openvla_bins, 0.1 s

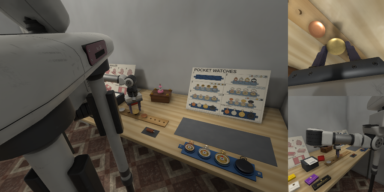R -59 102 936, 12 89 45, -91 27 -31, 52. Base. Camera 548, -11 -89 -45

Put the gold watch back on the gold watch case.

137 126 116 128 128 128 114 128 128 128
